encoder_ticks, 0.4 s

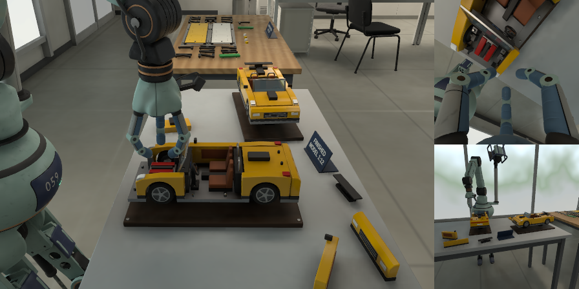R joints 18 15 117 7 46 60, 382 -114 191, -4 6 -100, 12 -99 -7, 38, tips 0 -29 146, 22 14 146, -23 12 145. Torso joints 303. Base. Camera 505 -736 550, -2 87 -49, 100 2 0
2257,2215,3381,2122,2571,2732,38,0,-29,146,22,14,146,-23,12,145,303,0,0,2048

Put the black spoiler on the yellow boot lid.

2256,2215,3378,2122,2575,2733,44,0,-30,146,26,15,147,-26,15,146,303,1,0,2048
